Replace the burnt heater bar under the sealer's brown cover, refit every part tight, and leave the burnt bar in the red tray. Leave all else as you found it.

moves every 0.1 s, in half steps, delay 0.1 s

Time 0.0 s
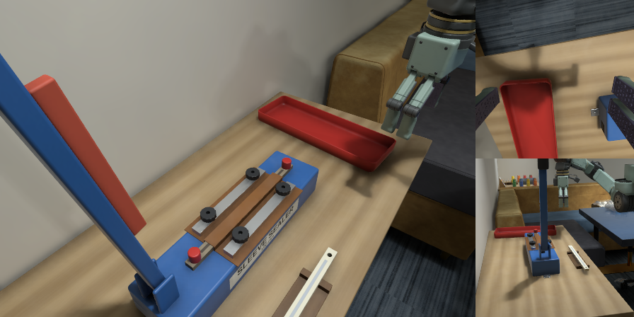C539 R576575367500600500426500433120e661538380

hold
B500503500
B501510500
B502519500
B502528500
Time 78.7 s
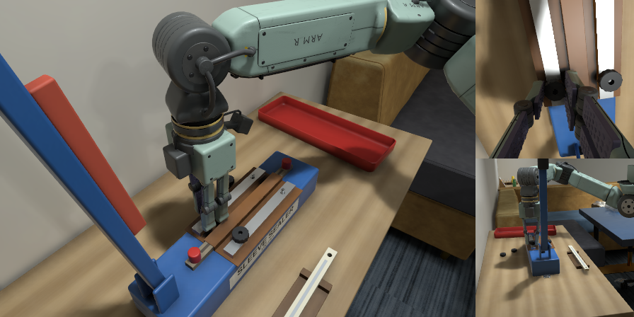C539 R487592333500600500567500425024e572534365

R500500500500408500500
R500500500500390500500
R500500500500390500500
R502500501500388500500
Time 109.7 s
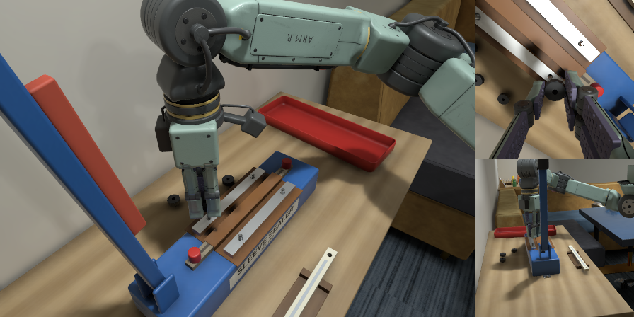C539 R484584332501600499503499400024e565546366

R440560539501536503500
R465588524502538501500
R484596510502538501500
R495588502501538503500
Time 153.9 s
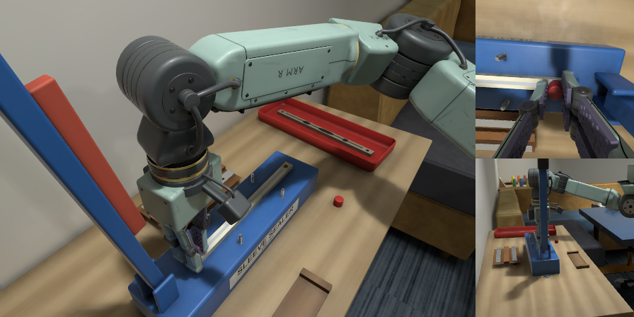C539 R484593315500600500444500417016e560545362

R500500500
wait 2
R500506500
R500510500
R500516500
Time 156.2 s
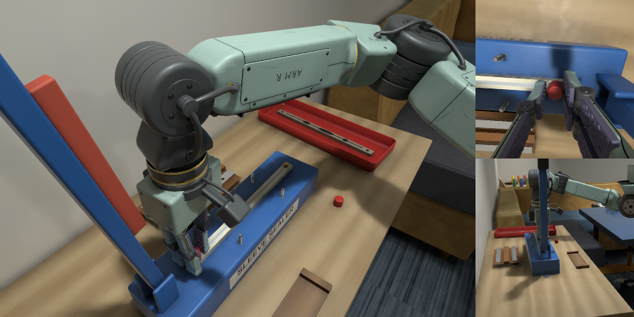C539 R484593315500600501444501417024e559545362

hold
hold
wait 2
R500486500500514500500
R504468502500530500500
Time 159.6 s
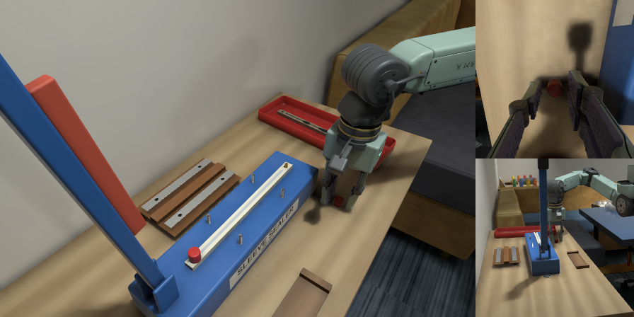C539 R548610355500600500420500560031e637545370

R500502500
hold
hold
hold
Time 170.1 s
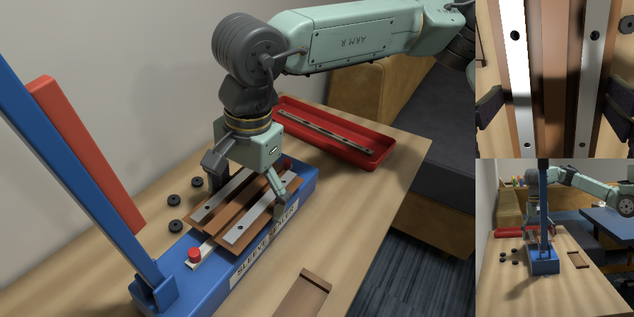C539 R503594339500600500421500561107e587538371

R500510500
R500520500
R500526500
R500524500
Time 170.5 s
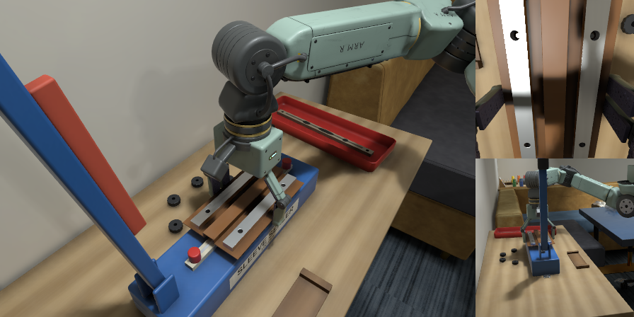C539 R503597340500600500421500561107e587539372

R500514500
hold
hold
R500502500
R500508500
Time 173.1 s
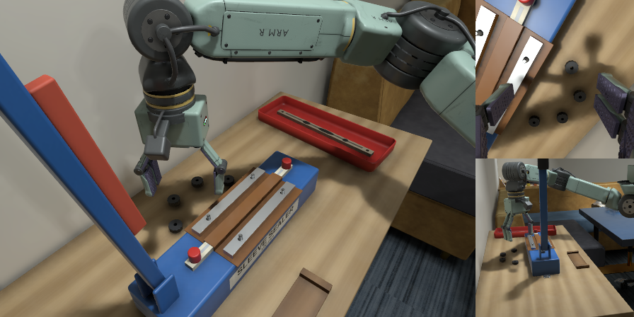C539 R476588341501600500400501508090e564541364

R470580504501466503460
R488568503501466503463
R496542500502468501500
R502520501502480501500
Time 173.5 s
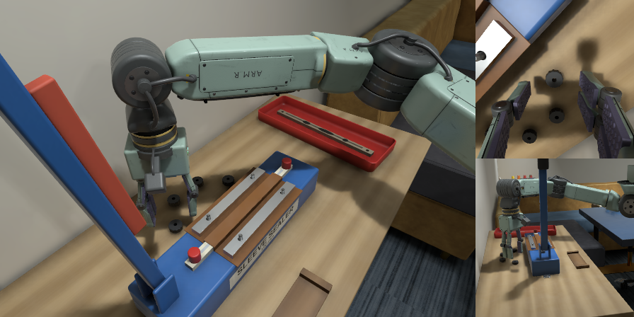C539 R470602341500600500401500483053e557550363

hold
hold
hold
R500512500500486500500
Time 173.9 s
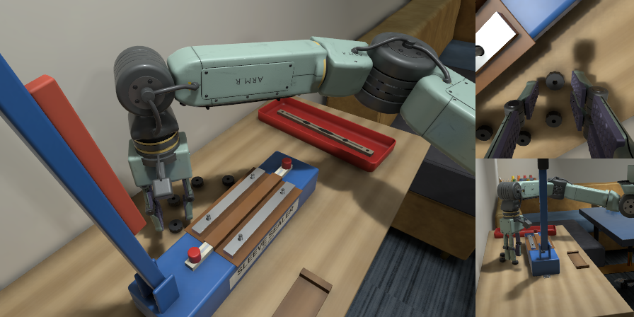C539 R470604341500600500403500477039e558551363

R500524500498472499500
R500530500498468499500
R500526500500470500477
R501518498500480500500
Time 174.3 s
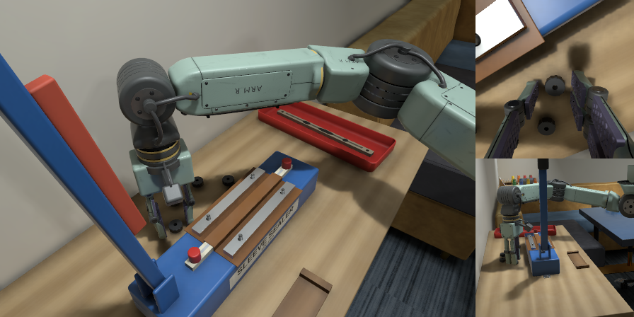C539 R470609341500600500409500459039e558554364

R500508500500492500500
hold
hold
R500486500500486500500
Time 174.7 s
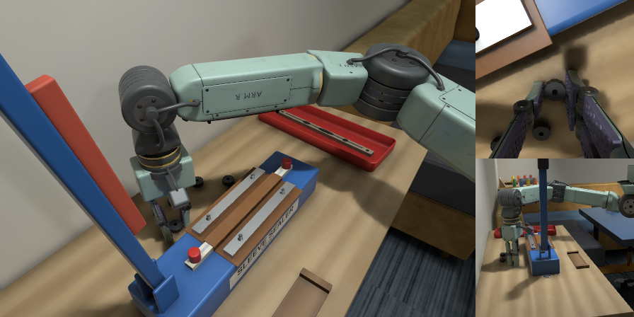C539 R470610341500600500412500453025e558555364

R500468500500472500500
R501440498500466500500
R504420495500464500500
R519410487500464500500
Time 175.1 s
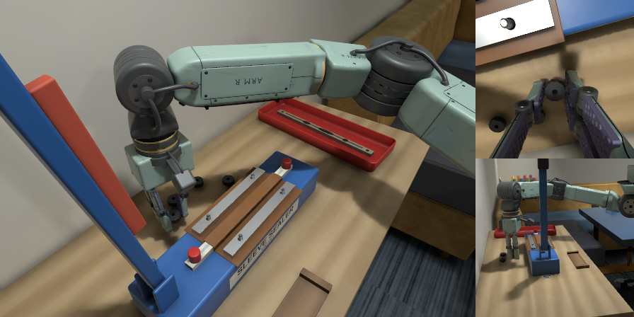C539 R471601341500600500422500437024e557553363

R536416479500466500500
R556438464500466500500
R572462454500466500500
R581482449500466500500
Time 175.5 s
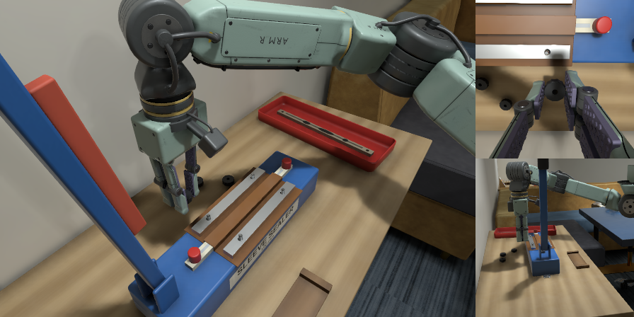C539 R480586335499600500442500419024e562545364

R583494448499464497500
R575506453499464497500
R562512460499466497500
R538522476499466497500
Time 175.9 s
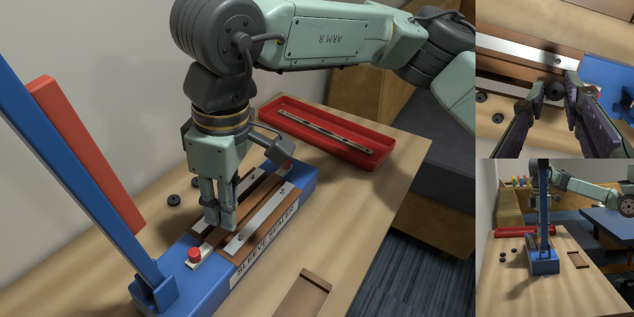C539 R496585325499600501465501406024e572544369

R513526491498468499500
R503520497498480499500
hold
R500500500
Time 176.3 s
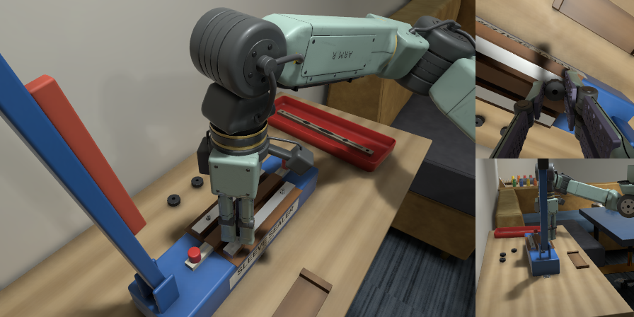C539 R500589323500600500483500402024e574548371

hold
hold
hold
R501508498
R503514499
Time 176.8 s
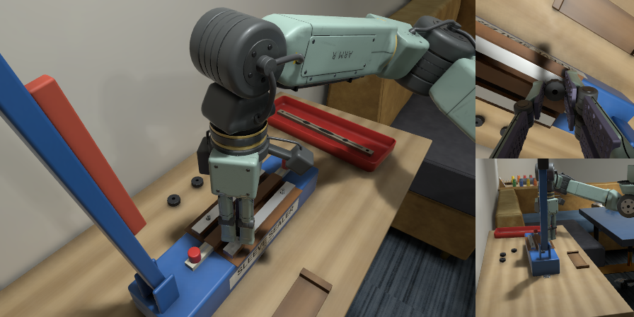C539 R500589323500600500482500402024e574548371

R502516501
R501514503
R500510500
R500504500
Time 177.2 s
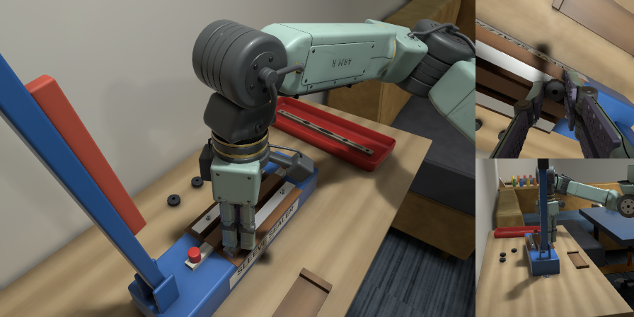C539 R500592323500600500482500402024e574550371

hold
hold
R502502501500544500500
R502502501500588500500
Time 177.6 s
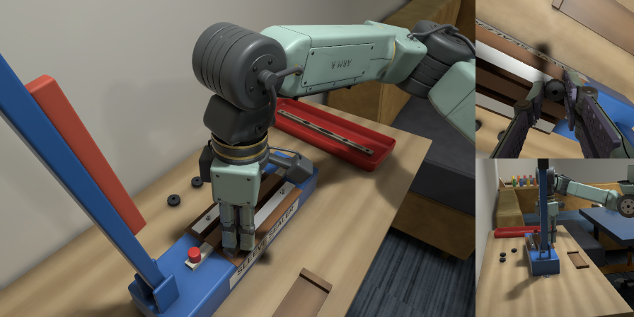C539 R500592323500600500479500402024e574550371

R502502501499608497500
R502502501498610499500
R502502501500610500500
R502502501501610498500e512456488
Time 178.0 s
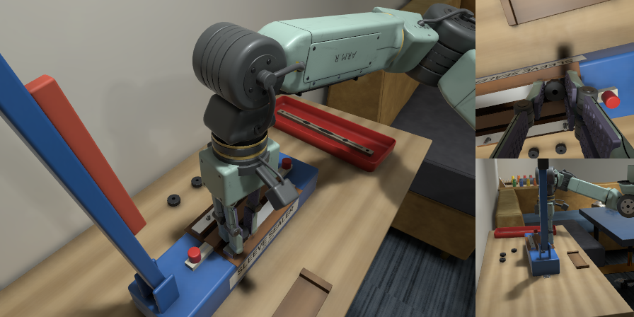C539 R500592323500600500416500445024e576544370

R502502501501610498500e508474493
R502502501500612500500e503492497
R502502501500612500500e499506502
R502502501499610497500e497504501
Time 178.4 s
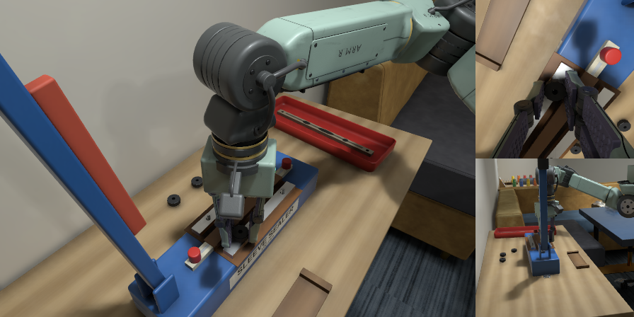C539 R500592323500600500402500522024e578539369

R502502501499610497500e501494498
R502502501500610500500e500500500
R502502501501610498500
R502502501499612497500e499504502
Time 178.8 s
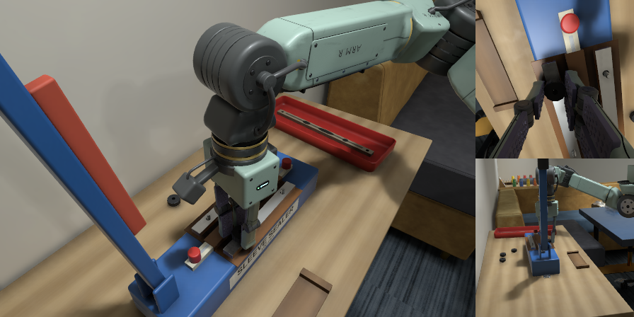C539 R500592323500600500449500586024e578539369

R502504501498610499500e501504503
R502504501498612499500e498512504
R502504501499612497500e500502500
R502504501499610497500e499504502
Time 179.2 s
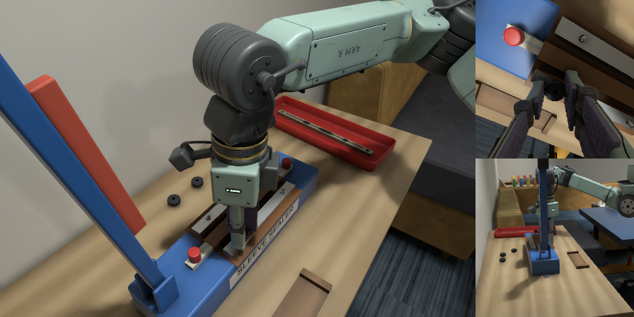C539 R500592323500600500527500596024e577539369

R502504501498610499500e501504503
R502504501500612500500e502500501
R502504501498612499500e502504501
R502504501498610499500e503496499
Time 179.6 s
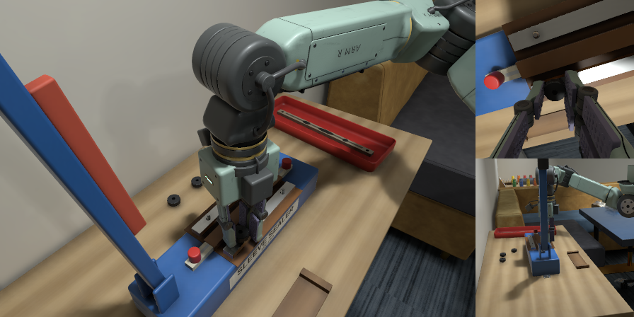C539 R500592323500600500588500547024e577538369

R502504501500608500500e501504503
R502504501500610500500e502498501
R502504501498610499500
R502504501498602499510
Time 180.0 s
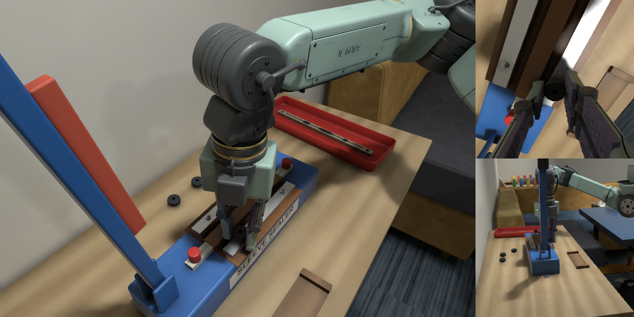C539 R500592323500600500595500470024e578538369

R502504501501568498509
hold
hold
hold
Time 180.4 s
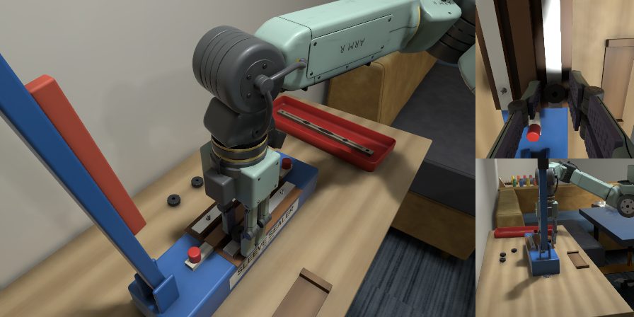C539 R500593323500600501576500435033e579533367

hold
hold
R500498500499454502500
R500498500499408502500e491542516
R500500500500390500500
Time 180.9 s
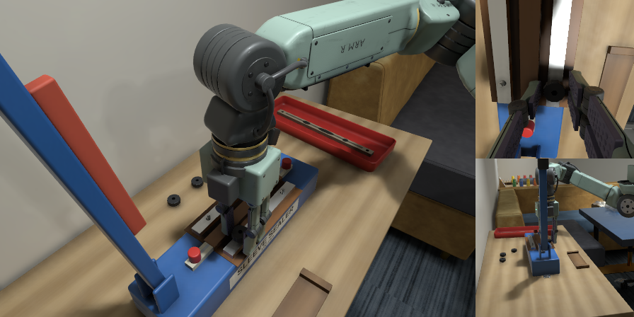C539 R500592323500600500589500454033e579534367

R498502499500388500500
R500500500500388500500
R500500500500390500500
R500500500500388500500e486540507
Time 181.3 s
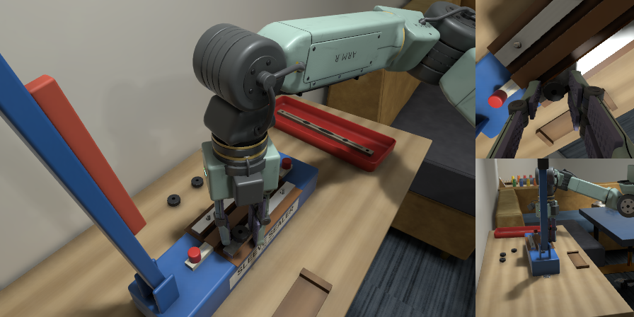C539 R500592323500600500594500534033e576543370

R500500500500388500500e489530504
R500500500502388501500e498502499
R500500500502388501500
R501500498500388500500e503490499
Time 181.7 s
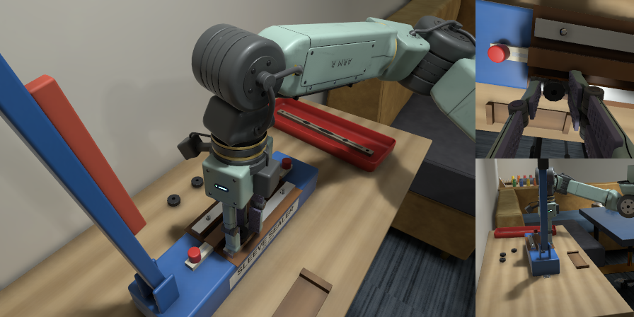C539 R500592323500600500539500592033e575548371

R498500499500386500500
R500498500500388500500e499506502
R500500500500388500500e503496499
R500500500500386500500
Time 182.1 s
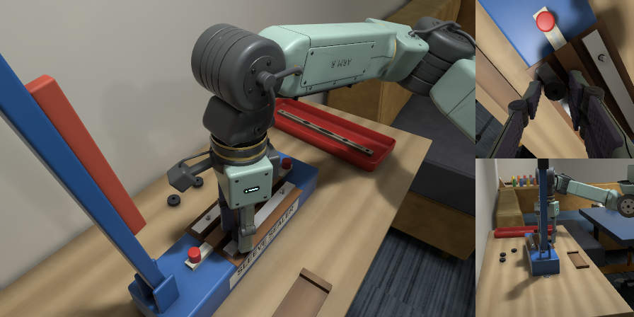C539 R500592323500600500458500591033e574548371

R500498500500388500500e500498500
R500500500500388500500e502498501
R500500500500390500500
R500500500500386500500e503494499
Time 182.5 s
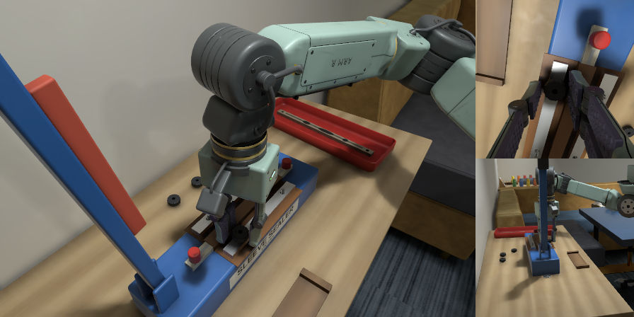C539 R500592323500600500405500530033e574548371

R500500500500390500500
R500498500500388500500e503494499
R498500499500388500500e503494499
R499500502500388500500
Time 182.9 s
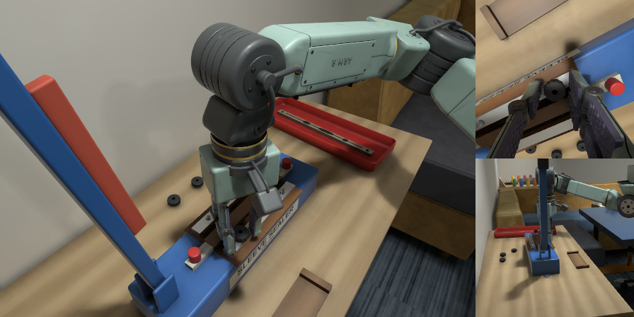C539 R500592323500600500413500451033e574548371

R500500500500388500500e502498501
R500500500500390500500e502496501
R500498500500388500500
R500500500500388500500
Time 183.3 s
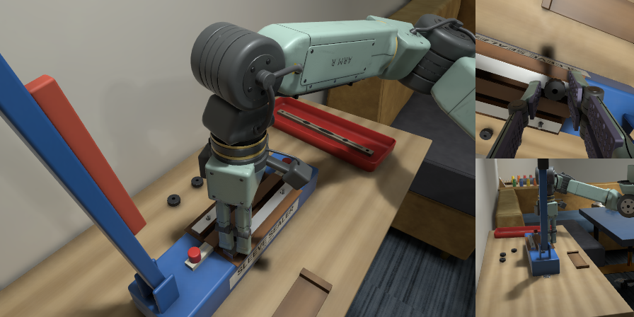C539 R500592323500600500478500402033e574547371

R500502500500396500483
R501500498500430500500
R500500500500470500500
R498500499500492500500
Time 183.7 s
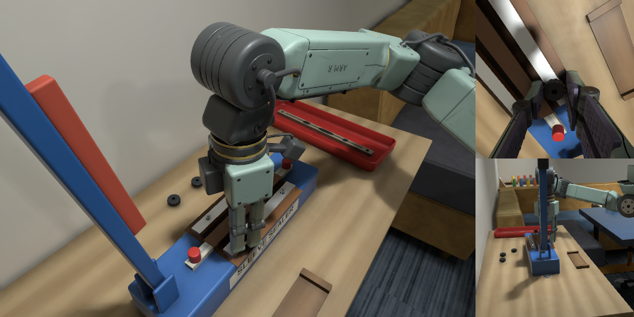C539 R500592323500600500538500408025e572553371

hold
hold
R498500499500548500500
R498500499500594500500
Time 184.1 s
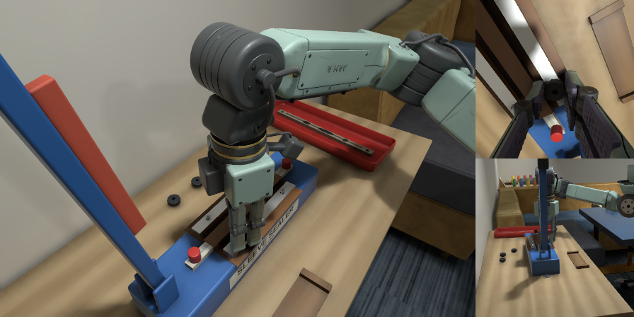C539 R500592323501600500538500407024e572554371

R498500499500614500500
R498500499500614500500
R498500499500616500500
R498500499500616500500e513458491
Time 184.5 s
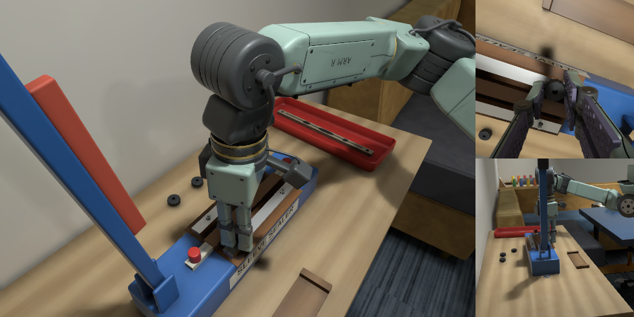C539 R500592323500600500459500409024e574548371

R498500499500614500500
R498500499500614500500
R498500499500614500500e505478494
R498500499500616500500e502490496
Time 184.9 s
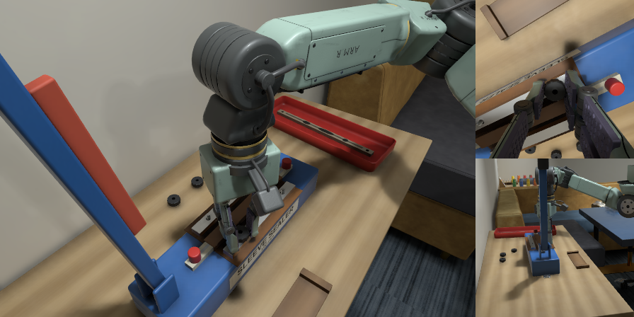C539 R500592323500600500405500470024e577540369

R499500502500614500500e498500499
R499500502501612498500e497502501
R500500500501614498500e499494497
R500500500500614500500e498500499
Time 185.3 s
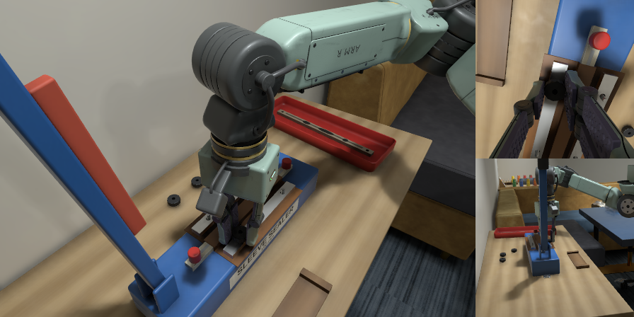C539 R500592323500600500414500550024e577539369

R500500500500612500500e500500500
R500500500500612500500e497506501
R500500500498612499500
R500500500498614499500e500500500
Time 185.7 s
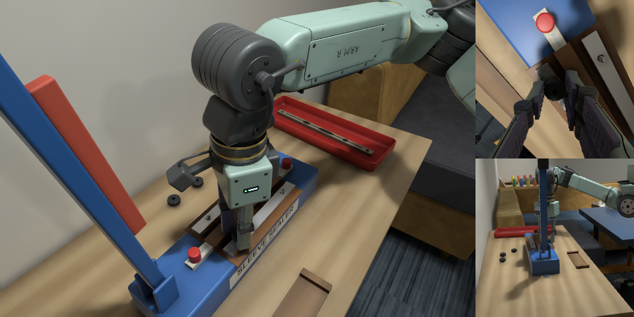C539 R500592323500600500479500598024e577539369

R500500500500614500500e500500500
R500500500500614500500e497510503
R500500500498612499500e500500500
R500500500498614499500e500500500
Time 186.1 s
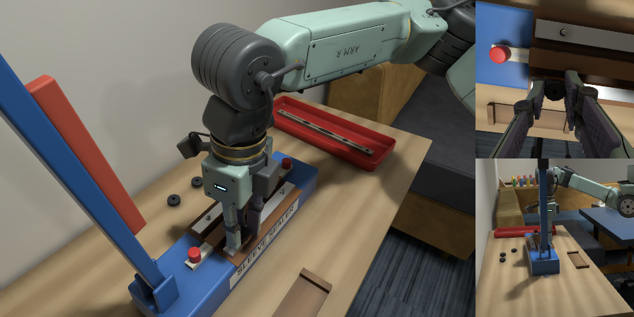C539 R500592323500600500558500582024e577539369

R500500500500614500500e500498500
R501500498500612500500e499506502
R501500498500612500500e500502500
R501500498500612500500
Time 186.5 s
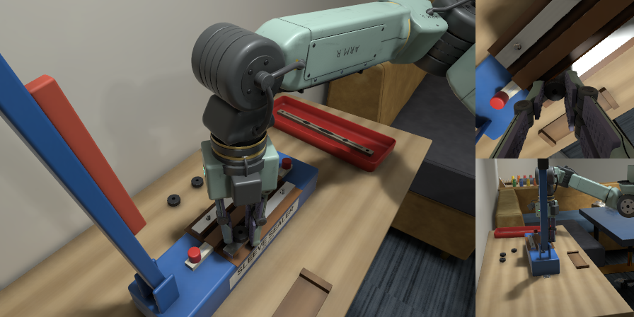C539 R500592323500600500599500511024e577539369

R501500498500612500500
R501500498500604500510e505478494
R499500497500566500509
R498502499500524500500
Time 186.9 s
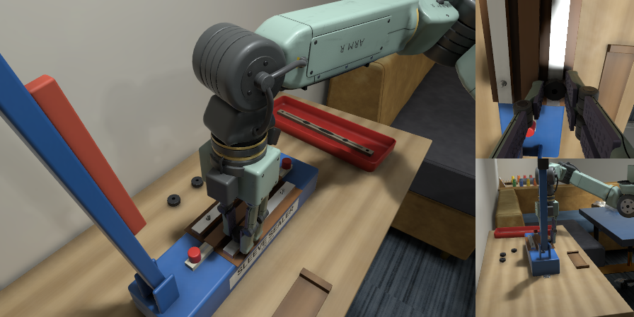C539 R500592323500600500579500439028e579534367

R499500502500504500500
hold
R502500501
hold
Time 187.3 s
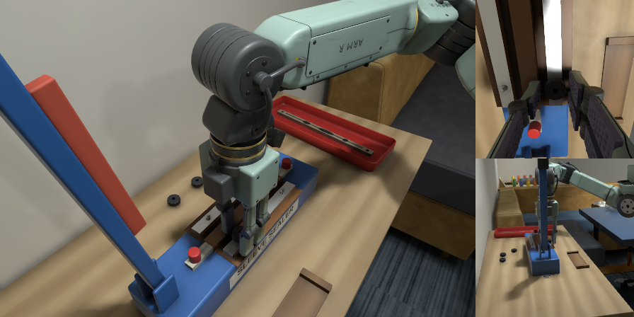C539 R500592323500600500576500435033e578534367

R500500500
hold
R500500500500492500500
R500500500500454500500
R500500500500412500500e490538513
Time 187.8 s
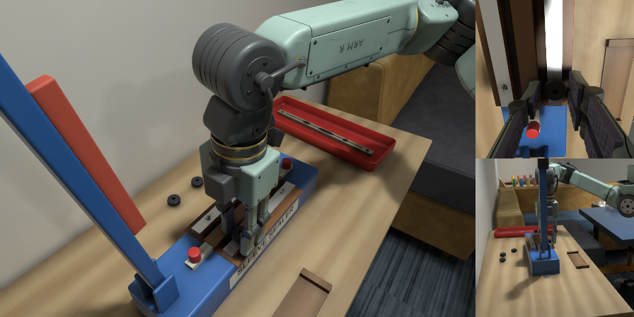C539 R500592323500600500580500440033e578534367

R500500500500392500500
R500500500500388500500
R500500500500388500500
R500502500500388500500
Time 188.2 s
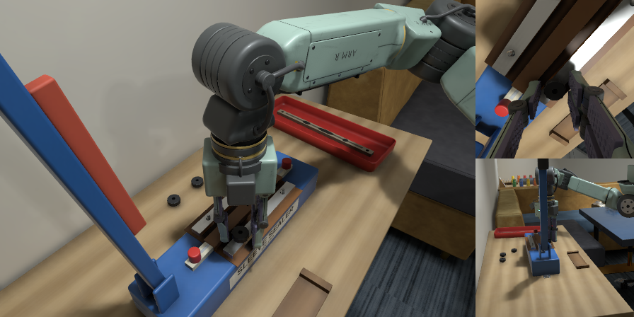C539 R500592323500600500599500514033e576542370

R498500499500386500500
R500500500500388500500e495514502
R500500500500390500500e499508502
R500500500500390500500e499506502
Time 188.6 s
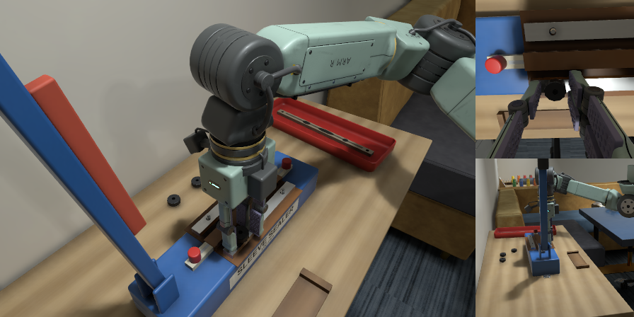C539 R500592323500600500557500582033e574548371

R500500500500386500500e503494499
R500500500499388502500
R500500500499388502500e502500501
R500500500500386500500e500498500
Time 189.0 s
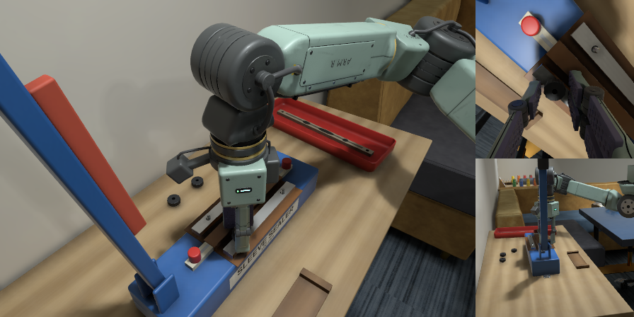C539 R500592323500600500477501597033e574548371

R500500500502388501500e500498500
R500500500500388500500e503494499
R500500500500390500500
R500500500500388500500e500500500
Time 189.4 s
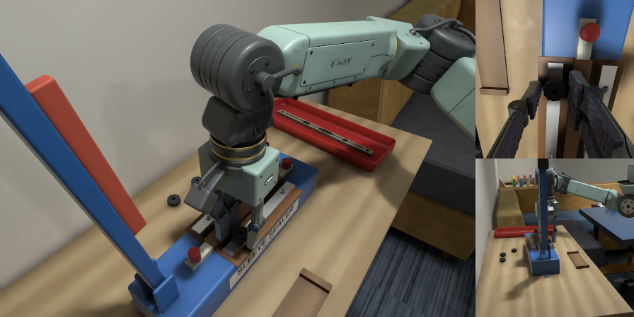C539 R500592323500600500413500549033e574548371

R500500500500386500500e502498501
R500500500500388500500
R500500500500386500500e502500501
R500500500500390500500e503494499
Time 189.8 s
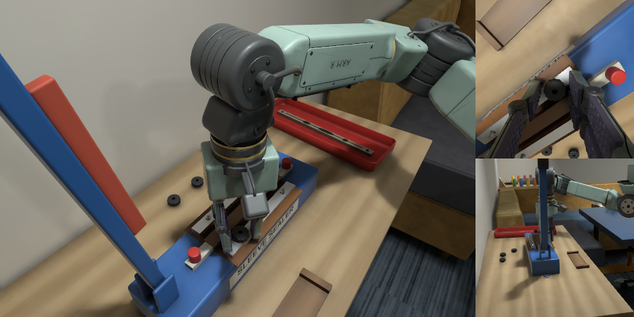C539 R500592323500600500405500468033e574549371

R500498500500390500500e500502500
R500500500500388500500e503494499
R500502500500388500500
R500500500500386500500e500498500
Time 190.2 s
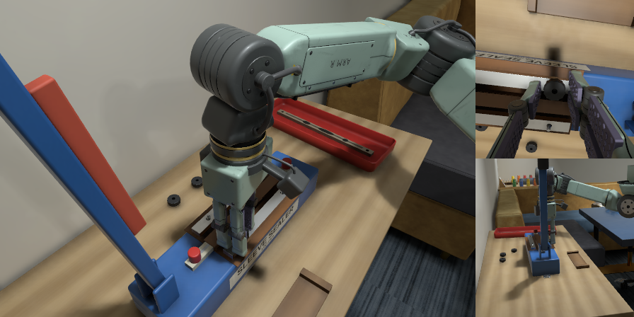C539 R500592323500600500459500409033e574548371

R500500500500388500500e502498501
R500500500500398500483
R500500500500430500500
R500500500500468500500
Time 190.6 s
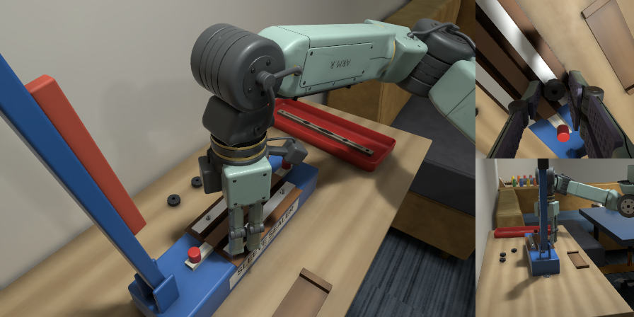C539 R500592323500600500534500406031e574549371

R500500500
hold
hold
hold
